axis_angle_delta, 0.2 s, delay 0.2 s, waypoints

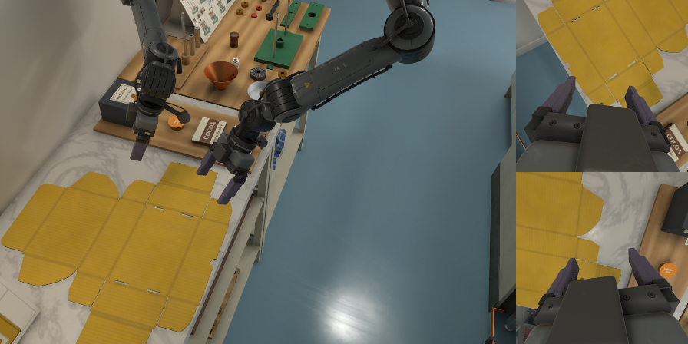R 452 -196 145, 11 -32 -94, -91 -41 3, 94. L 520 40 146, 43 -36 -83, -64 -77 0, 94. Base. Camera 1228 337 1078, -63 -17 -75, -31 95 5

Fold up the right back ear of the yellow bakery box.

right position: 0.8 0.3 -0.2; rotation: -0.09 -0.43 -0.90 4.4
left position: 0.1 0.0 0.0; rotation: -0.18 -0.76 0.63 0.1
